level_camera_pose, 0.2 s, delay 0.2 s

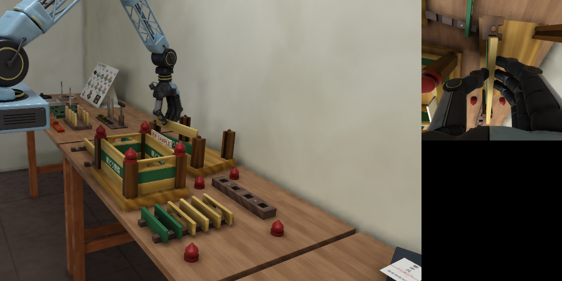R -164 447 1704, 8 99 7, 69 -11 72, 7, tips 0 -17 176, 30 14 178, 0 13 178, -30 13 179. Base. Camera 648, 2 30 95, 100 -7 0
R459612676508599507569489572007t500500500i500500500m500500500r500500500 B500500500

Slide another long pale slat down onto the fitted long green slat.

R459617676508599507569489572000t500524488i500488495m500487494r500487494
